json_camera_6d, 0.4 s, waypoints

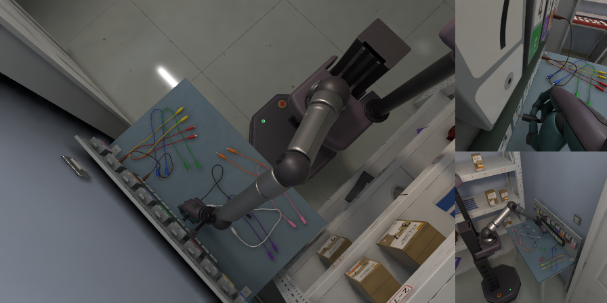R -164 263 1396, -27 50 82, -67 -71 21, 0, tips 13 37 105, 19 57 108, 6 46 63, -10 44 56, -22 41 51. Base. Camera 1497, 0 -15 -99
{"arm": {"position": [-0.164, 0.263, 1.396], "rotation": [-0.687, 0.493, -0.533, -0.672, -0.710, 0.210], "gripper": 0.000, "thumb": [0.013, 0.037, 0.105], "index": [0.019, 0.057, 0.108], "middle": [0.006, 0.046, 0.063], "ring": [-0.010, 0.044, 0.056], "little": [-0.022, 0.041, 0.051]}, "base": [0.000, 0.000, 0.000]}

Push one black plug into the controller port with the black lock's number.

{"arm": {"position": [-0.174, 0.276, 1.391], "rotation": [-0.684, 0.494, -0.537, -0.676, -0.706, 0.211], "gripper": 0.000, "thumb": [0.021, 0.062, 0.087], "index": [0.026, 0.029, 0.083], "middle": [0.006, 0.046, 0.063], "ring": [-0.010, 0.043, 0.056], "little": [-0.022, 0.041, 0.051]}, "base": [0.000, 0.000, 0.000]}
